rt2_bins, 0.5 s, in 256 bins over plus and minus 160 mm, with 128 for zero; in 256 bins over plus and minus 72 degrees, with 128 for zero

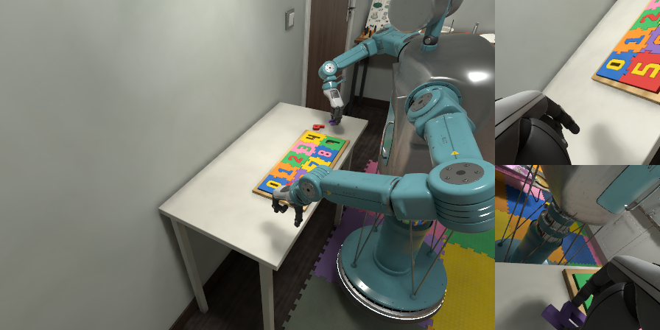R 336 -291 62, -1 2 -100, -44 90 2, 17, tips 15 24 124, 15 70 125, 6 43 72. L 412 379 107, 0 1 -100, -88 48 0, 42, tips 15 -8 124, 15 -86 126, 6 -44 74. Base. Camera 285 982 766, 29 -74 -61, -95 -31 -7

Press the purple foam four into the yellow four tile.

0 174 183 128 128 128 78 215 128 128 128 128 128 128 128 128 128 128 128 128 128 128 128 144 128 128 128 128 128 128 128 128 128 128 128 128
